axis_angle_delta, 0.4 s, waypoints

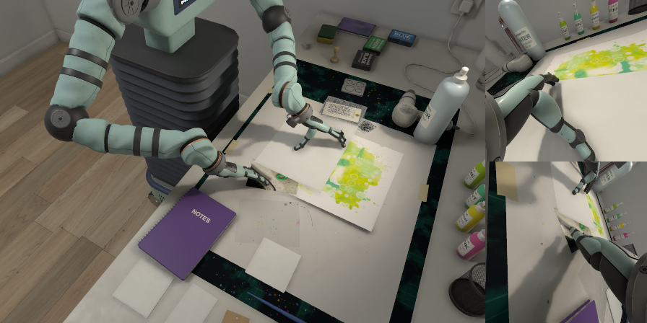R 400 -326 -8, 6 -16 -99, 78 62 -5, 26, tips 47 88 62, 22 122 80, 5 131 83. L 555 -79 -2, 23 -30 -93, -84 -54 -3, 81, tips 14 32 88, 18 -110 90, 4 -112 90. Camera 689 -777 776, -32 55 -78, 87 49 -1

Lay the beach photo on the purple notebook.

right position: -6.8 -0.8 -0.2; rotation: -0.30 0.93 0.19 0.8; gripper: 2.2; thumb: 0.0 0.0 0.0; index: 0.2 -0.4 0.4; middle: -0.1 -0.5 0.6
left position: 0.0 0.0 -1.0; rotation: -0.76 -0.46 -0.45 0.6; thumb: -0.5 -0.2 0.1; index: 0.0 -0.1 0.0; middle: -0.5 0.6 0.5
